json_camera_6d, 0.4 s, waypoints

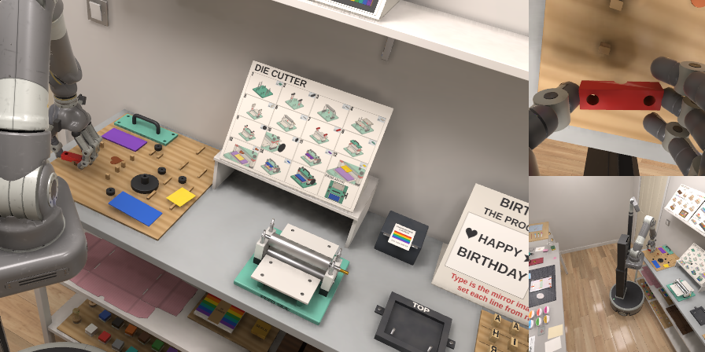R -568 -64 1494, -12 78 61, 97 22 -9, 71, tips 0 -45 176, 30 38 177, 0 50 178, -30 39 177. Camera 1011, 15 -78 -60
{"arm": {"position": [-0.568, -0.064, 1.494], "rotation": [0.202, -0.582, 0.787, 0.971, 0.221, -0.086], "gripper": 0.071, "thumb": [0.000, -0.045, 0.176], "index": [0.030, 0.038, 0.177], "middle": [0.000, 0.050, 0.178], "ring": [-0.030, 0.039, 0.177]}}

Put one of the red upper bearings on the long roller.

{"arm": {"position": [-0.480, -0.061, 1.447], "rotation": [0.013, -0.610, 0.792, 0.993, 0.104, 0.063], "gripper": 0.057, "thumb": [0.000, -0.042, 0.175], "index": [0.030, 0.040, 0.177], "middle": [0.000, 0.038, 0.177], "ring": [-0.030, 0.042, 0.177]}}
